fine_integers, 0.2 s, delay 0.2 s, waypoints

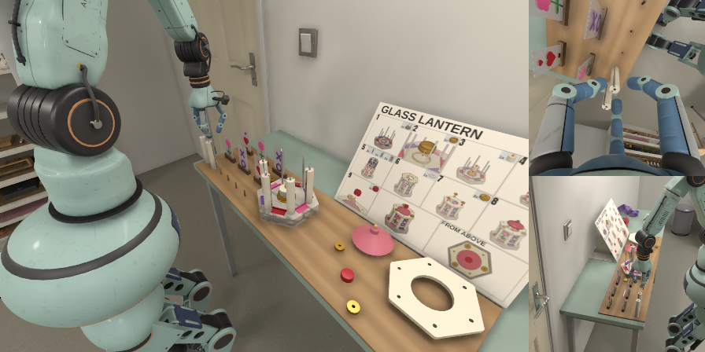R 302 208 169, 0 -1 -100, -99 13 0, 35, tips 0 -25 147, 22 13 147, -22 12 147. Base. Camera 28 -536 513, 44 69 -58, 81 -58 -7
30212,20806,16902,20612,-23610,82,3475,0,-2527,14667,2218,1276,14657,-2206,1230,14651,0,0,0

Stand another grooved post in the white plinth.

29432,23605,14234,22129,-22334,-67,3495,0,-2515,14695,2238,1269,14691,-2238,1268,14733,48,-27,7
